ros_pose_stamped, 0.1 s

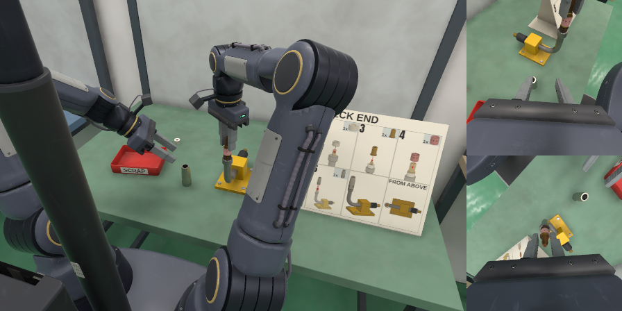R 430 -52 200, 0 0 -100, 57 82 0, 23. L 406 108 150, 29 -66 -69, -91 -41 0, 46. Base. Camera -227 -261 662, 78 23 -59, 29 -96 1
right_pose: {position: {x: 0.4297, y: -0.0518, z: 0.2003}, orientation: {x: -0.298, y: -0.955, z: 0.001, w: 0.002}}
right_gripper: {position: 0.0235}
left_pose: {position: {x: 0.4058, y: 0.1076, z: 0.1501}, orientation: {x: 0.772, y: -0.501, z: 0.328, w: 0.212}}
left_gripper: {position: 0.0464}
base: {forward: 0.0000, left: 0.0000, turn_left: 0.000}

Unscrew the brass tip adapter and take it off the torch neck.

right_pose: {position: {x: 0.4298, y: -0.0515, z: 0.2006}, orientation: {x: -0.516, y: -0.857, z: 0.001, w: 0.002}}
left_pose: {position: {x: 0.4056, y: 0.1075, z: 0.1501}, orientation: {x: 0.772, y: -0.502, z: 0.328, w: 0.212}}
base: {forward: 0.0001, left: -0.0002, turn_left: 0.000}
